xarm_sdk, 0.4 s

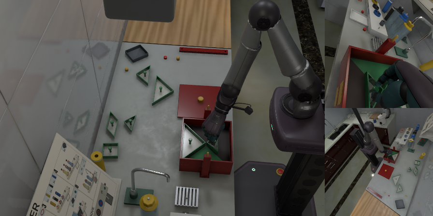R 369 83 91, 0 1 -100, 49 87 0, 3, tips 15 34 124, 16 60 125, 6 45 63, -10 43 56, -22 41 51. Base. Camera 482 1001 1363, 7 -64 -76, -99 -11 0
arm.set_servo_cartesian([368.8, 83.3, 91.0, 179.9, -0.3, 150.8])
arm.set_gripper_position(25)
arm.move_thumb(15.2, 34.3, 124.4)
arm.move_index(15.6, 59.5, 125.5)
arm.move_middle(6.5, 44.8, 62.5)
arm.move_ring(-9.8, 42.8, 56.0)
arm.move_little(-21.7, 41.1, 51.0)
base.move(0.0, 0.0, 0.0)

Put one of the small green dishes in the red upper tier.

arm.set_servo_cartesian([368.8, 82.9, 88.2, 179.9, -0.3, 150.8])
arm.set_gripper_position(0)
arm.move_thumb(16.0, 42.3, 121.6)
arm.move_index(16.8, 51.3, 123.0)
arm.move_middle(6.4, 45.0, 63.3)
arm.move_ring(-9.9, 43.0, 55.9)
arm.move_little(-21.0, 40.3, 51.7)
base.move(0.0, -0.1, 0.0)
